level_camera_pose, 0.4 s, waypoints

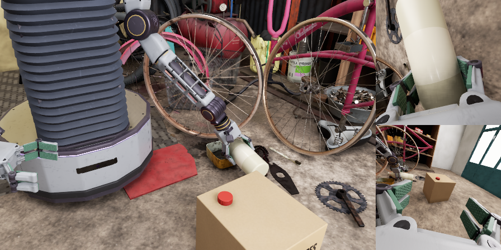R -346 450 599, 98 17 1, 0 1 -100, 112. L 212 691 1006, 51 86 -1, -80 47 -36, 82. Camera 803, 0 49 87, 100 0 0
R414612400598517501500501400112 L553673502551586499420547464082

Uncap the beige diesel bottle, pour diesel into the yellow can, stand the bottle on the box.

L553672502551586498420547463068
